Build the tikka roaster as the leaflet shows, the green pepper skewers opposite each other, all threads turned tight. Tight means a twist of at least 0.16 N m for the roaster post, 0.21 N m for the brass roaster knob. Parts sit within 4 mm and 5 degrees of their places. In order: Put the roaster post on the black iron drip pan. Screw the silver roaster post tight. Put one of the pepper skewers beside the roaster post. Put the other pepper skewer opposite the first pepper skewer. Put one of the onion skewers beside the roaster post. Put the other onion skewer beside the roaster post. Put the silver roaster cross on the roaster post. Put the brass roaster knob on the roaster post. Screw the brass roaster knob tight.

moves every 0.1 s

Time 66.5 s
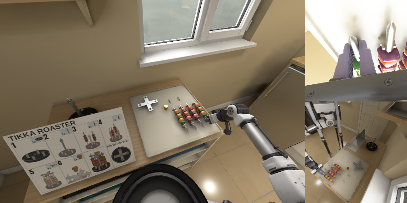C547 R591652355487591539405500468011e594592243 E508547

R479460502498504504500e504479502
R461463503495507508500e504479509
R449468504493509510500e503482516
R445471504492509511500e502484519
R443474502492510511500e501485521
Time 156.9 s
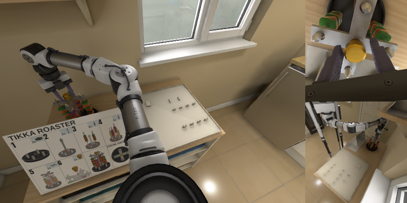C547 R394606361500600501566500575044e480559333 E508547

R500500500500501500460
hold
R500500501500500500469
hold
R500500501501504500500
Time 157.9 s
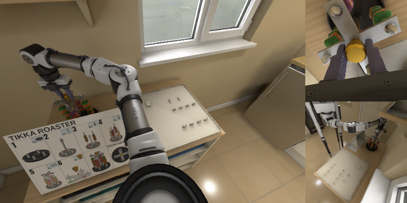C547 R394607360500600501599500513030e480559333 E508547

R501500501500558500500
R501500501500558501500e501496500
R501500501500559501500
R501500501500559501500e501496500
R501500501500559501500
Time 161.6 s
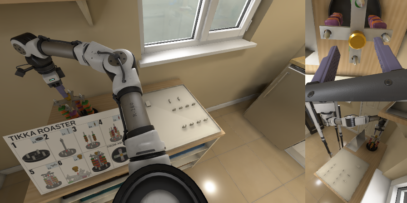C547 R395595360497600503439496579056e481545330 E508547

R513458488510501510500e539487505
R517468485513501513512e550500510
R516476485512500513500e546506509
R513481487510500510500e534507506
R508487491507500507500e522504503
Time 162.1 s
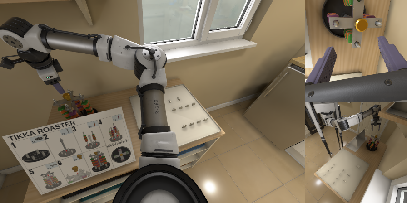C547 R402580353479595523442469576069e501543333 E508547

R505492495504500504500
R503497498
hold
hold
hold
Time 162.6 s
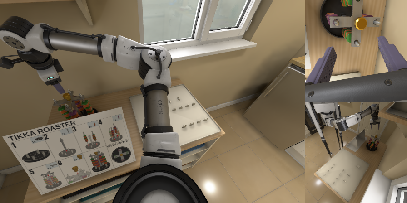C547 R403579352476594525443466575069e505543333 E508547

hold
hold
hold
hold
hold
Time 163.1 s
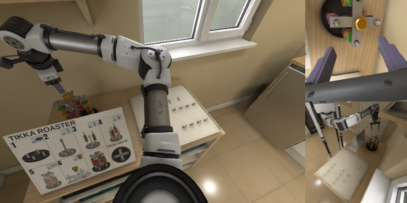C547 R403579352476594525443466575069e505543333 E508547

done
